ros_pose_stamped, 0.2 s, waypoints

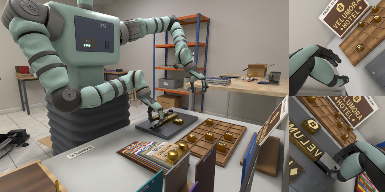R 324 101 41, -1 0 -100, 100 1 -1, 20, tips 13 22 104, 17 54 105, 3 55 105. L 385 381 142, 0 0 -100, -100 0 0, 34, tips 13 -16 105, 20 -63 105, 5 -63 106. Base. Camera 714 -420 303, -64 74 -22, 76 65 0
right_pose: {position: {x: 0.3241, y: 0.1015, z: 0.0410}, orientation: {x: -0.704, y: -0.710, z: 0.005, w: 0.005}}
right_gripper: {position: 0.0203}
right_thumb: {thumb_x: 0.0126, thumb_y: 0.0216, thumb_z: 0.1043}
right_index: {index_x: 0.0171, index_y: 0.0544, index_z: 0.1052}
right_middle: {middle_x: 0.0032, middle_y: 0.0546, middle_z: 0.1050}
left_pose: {position: {x: 0.3854, y: 0.3808, z: 0.1419}, orientation: {x: 0.707, y: -0.707, z: -0.001, w: 0.000}}
left_gripper: {position: 0.0344}
left_thumb: {thumb_x: 0.0130, thumb_y: -0.0160, thumb_z: 0.1046}
left_index: {index_x: 0.0199, index_y: -0.0630, index_z: 0.1054}
left_middle: {middle_x: 0.0055, middle_y: -0.0630, middle_z: 0.1055}
base: {forward: 0.0000, left: 0.0000, turn_left: 0.000}

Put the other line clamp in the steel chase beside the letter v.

right_pose: {position: {x: 0.3256, y: 0.1028, z: 0.0330}, orientation: {x: -0.697, y: -0.717, z: 0.015, w: 0.017}}
right_gripper: {position: 0.0063}
right_thumb: {thumb_x: 0.0138, thumb_y: 0.0374, thumb_z: 0.0996}
right_index: {index_x: 0.0168, index_y: 0.0426, index_z: 0.1014}
right_middle: {middle_x: 0.0034, middle_y: 0.0491, middle_z: 0.1031}
left_pose: {position: {x: 0.3856, y: 0.3801, z: 0.1421}, orientation: {x: 0.704, y: -0.710, z: -0.001, w: 0.000}}
left_gripper: {position: 0.0346}
left_thumb: {thumb_x: 0.0140, thumb_y: -0.0157, thumb_z: 0.1046}
left_index: {index_x: 0.0193, index_y: -0.0627, index_z: 0.1053}
left_middle: {middle_x: 0.0055, middle_y: -0.0629, middle_z: 0.1056}
